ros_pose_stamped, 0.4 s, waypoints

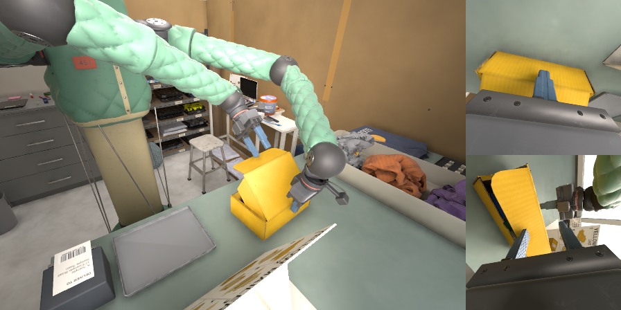R 636 344 214, 77 7 -64, 64 6 77, 60. L 795 360 76, -26 -3 -97, 10 -99 0, 0. Base. Camera 1095 -71 560, -71 47 -51, 55 83 0
right_pose: {position: {x: 0.6356, y: 0.3442, z: 0.2136}, orientation: {x: 0.611, y: 0.668, z: 0.315, w: 0.286}}
right_gripper: {position: 0.0599}
left_pose: {position: {x: 0.7951, y: 0.3603, z: 0.0760}, orientation: {x: 0.990, y: 0.051, z: -0.131, w: 0.007}}
left_gripper: {position: 0.0000}
base: {forward: 0.0000, left: 0.0000, turn_left: 0.000}

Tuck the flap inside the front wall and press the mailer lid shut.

right_pose: {position: {x: 0.6432, y: 0.3425, z: 0.1784}, orientation: {x: 0.606, y: 0.672, z: 0.318, w: 0.283}}
right_gripper: {position: 0.0600}
left_pose: {position: {x: 0.7928, y: 0.3588, z: 0.0762}, orientation: {x: 0.990, y: 0.050, z: -0.131, w: 0.007}}
